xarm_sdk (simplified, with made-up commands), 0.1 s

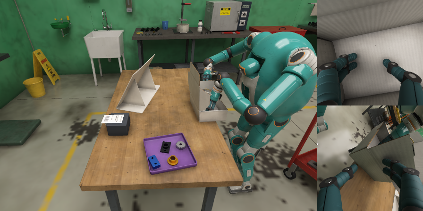R 342 -131 877, 17 85 -50, 45 38 80, 58, tips 0 -38 146, 12 36 147, -12 37 147. L 387 67 822, 30 -1 -95, -18 -98 -5, 60, tips 0 39 145, 12 -38 147, -12 -38 147. Base. Camera 710 1049 1495, -1 -84 -54, -100 2 -2
right.set_servo_cartesian([341.9, -131.3, 876.7, 122.0, -18.7, 157.4])
right.set_gripper_position(390)
right.move_thumb(0.0, -38.3, 145.7)
right.move_index(11.5, 35.9, 147.1)
right.move_middle(-11.5, 37.5, 146.6)
left.set_servo_cartesian([387.3, 66.9, 821.7, -177.2, -17.1, -11.4])
left.set_gripper_position(402)
left.move_thumb(0.0, 38.7, 145.4)
left.move_index(11.5, -38.0, 146.7)
left.move_middle(-11.5, -38.2, 146.6)
base.move(0.0, 0.0, 0.0)

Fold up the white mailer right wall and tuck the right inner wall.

right.set_servo_cartesian([350.5, -118.8, 893.6, 128.6, -14.1, 160.3])
right.set_gripper_position(399)
right.move_thumb(0.0, -38.4, 145.6)
right.move_index(11.5, 38.0, 147.3)
right.move_middle(-11.5, 37.1, 146.5)
left.set_servo_cartesian([388.6, 68.6, 809.6, -176.6, -16.8, -11.4])
left.set_gripper_position(437)
left.move_thumb(0.0, 42.8, 146.4)
left.move_index(11.5, -38.3, 146.7)
left.move_middle(-11.5, -37.9, 148.4)
base.move(0.0, -0.1, 0.0)
